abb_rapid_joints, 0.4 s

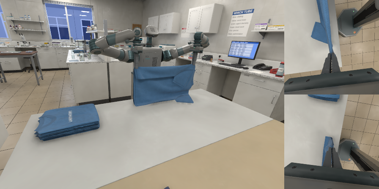R joints 116 59 -82 123 -62 107 -22, 437 -308 328, 0 -1 -100, -100 0 0, 4. L joints 133 60 -104 123 -59 99 -27, 433 314 329, -1 -1 -100, -100 0 1, 3. Torso joints 648. Base. Camera 1477 -746 555, -83 40 -38, 42 91 4
T_ROB_R: MoveAbsJ [115.9,59.3,-82.3,122.7,-61.9,107.3,-21.6], vmax, fine, tool0;
T_ROB_R: g_MoveTo 3.8;
T_ROB_L: MoveAbsJ [132.8,60.1,-103.7,122.7,-59.3,98.5,-27.4], vmax, fine, tool0;
T_ROB_L: g_MoveTo 3.5;
Set_torso [647.9];
Set_base [0.0,0.0,0.0];

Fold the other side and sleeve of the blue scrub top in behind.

T_ROB_R: MoveAbsJ [120.7,58.4,-86.0,120.4,-60.2,107.2,-23.2], vmax, fine, tool0;
T_ROB_L: MoveAbsJ [134.2,59.0,-103.0,120.7,-58.1,100.3,-27.8], vmax, fine, tool0;
T_ROB_L: g_MoveTo 3.6;
Set_base [0.1,0.0,0.0];
